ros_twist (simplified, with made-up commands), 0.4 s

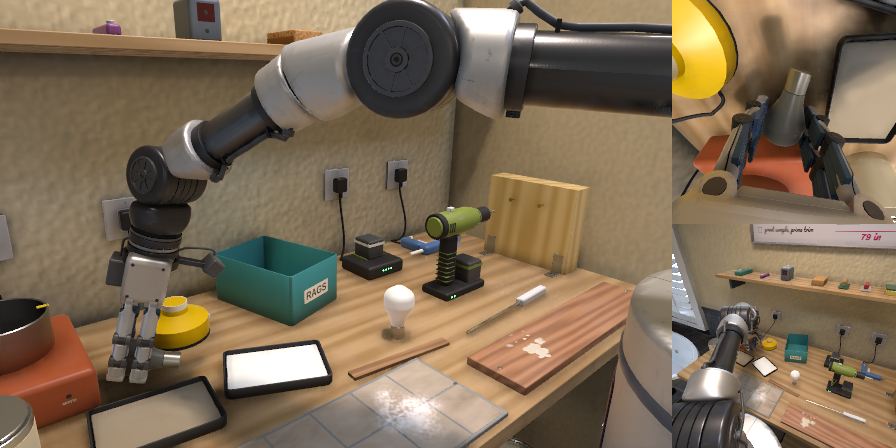R 623 400 43, 12 24 -96, -93 37 -2, 47. Camera 2 511 404, 77 -57 -29, -59 -81 0

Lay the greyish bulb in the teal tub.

twist: {linear: {x: -0.003, y: -0.005, z: 0.059}, angular: {x: 0.00, y: 0.00, z: 0.00}}
gripper: {position: 0.044}
